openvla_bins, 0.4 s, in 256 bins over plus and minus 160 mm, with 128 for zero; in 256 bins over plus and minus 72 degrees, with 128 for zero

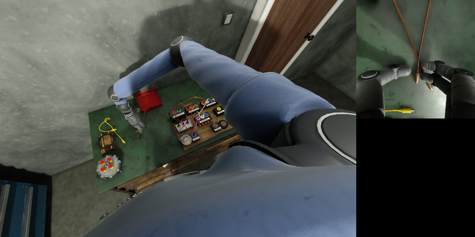R -298 75 1034, 12 59 80, 82 39 -41, 21, tips 0 -22 157, 15 21 160, -15 21 160. Base. Head -24 58. Camera 1744, 0 -53 -85

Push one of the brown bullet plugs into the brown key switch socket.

128 128 129 128 129 128 38 128 127 128 128 128 128 128 128 128 128 128 128 128 128
